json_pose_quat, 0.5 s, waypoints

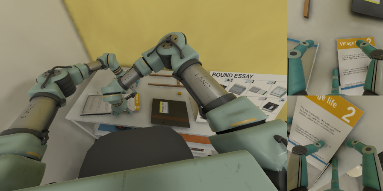R 430 75 801, 23 -4 -97, -97 6 -23, 63, tips 0 -40 147, 35 20 147, -35 20 147. L 585 7 826, -19 -45 -87, -88 -31 35, 120, tips 0 68 146, 59 -34 147, -59 -33 147. Base. Head -8 51. Camera 102 -10 1338, 62 -9 -78, -14 -99 0
{"right": {"position": [0.430, 0.075, 0.801], "rotation": [0.069, -0.680, 0.724, -0.094], "gripper": 0.063, "thumb": [0.000, -0.040, 0.147], "index": [0.035, 0.020, 0.147], "middle": [-0.035, 0.020, 0.147]}, "left": {"position": [0.585, 0.007, 0.826], "rotation": [0.246, 0.808, -0.533, 0.045], "gripper": 0.120, "thumb": [0.000, 0.068, 0.146], "index": [0.059, -0.034, 0.147], "middle": [-0.059, -0.033, 0.147]}, "base": [0.000, 0.000, 0.000], "head": [-0.141, 0.889]}

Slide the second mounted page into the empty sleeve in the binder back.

{"right": {"position": [0.431, 0.065, 0.824], "rotation": [0.077, -0.702, 0.705, -0.067], "middle": [-0.035, 0.019, 0.147]}, "left": {"position": [0.596, 0.033, 0.866], "rotation": [0.246, 0.808, -0.533, 0.046], "index": [0.059, -0.034, 0.146], "middle": [-0.060, -0.034, 0.147]}}
